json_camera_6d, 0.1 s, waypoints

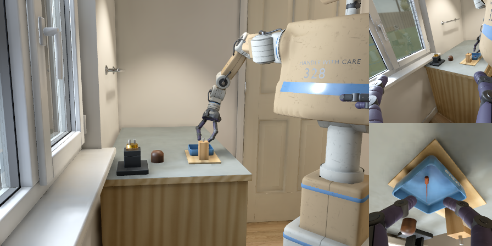R 95 74 1509, -29 94 -19, 77 11 -63, 39, tips 0 -29 146, 0 27 146. L 382 -48 711, -77 -3 64, 63 6 77, 126, tips 0 75 146, 0 -74 147. Base. Camera 389, 0 -99 -16
{"right": {"position": [0.095, 0.074, 1.509], "rotation": [0.574, 0.326, 0.751, 0.766, 0.112, -0.634], "gripper": 0.039, "thumb": [0.000, -0.029, 0.146], "index": [0.000, 0.027, 0.146]}, "left": {"position": [0.382, -0.048, 0.711], "rotation": [0.064, -0.998, 0.028, 0.633, 0.062, 0.772], "gripper": 0.126, "thumb": [0.000, 0.075, 0.146], "index": [0.000, -0.074, 0.147]}, "base": [0.000, 0.000, 0.000]}

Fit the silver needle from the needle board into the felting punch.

{"right": {"position": [0.096, 0.038, 1.484], "rotation": [0.494, 0.210, 0.844, 0.833, 0.165, -0.528], "gripper": 0.042, "thumb": [0.000, -0.029, 0.146], "index": [0.000, 0.030, 0.146]}, "left": {"position": [0.382, -0.048, 0.711], "rotation": [0.065, -0.998, 0.027, 0.633, 0.062, 0.772], "gripper": 0.126, "thumb": [0.000, 0.075, 0.146], "index": [0.000, -0.074, 0.147]}, "base": [0.001, 0.000, 0.001]}
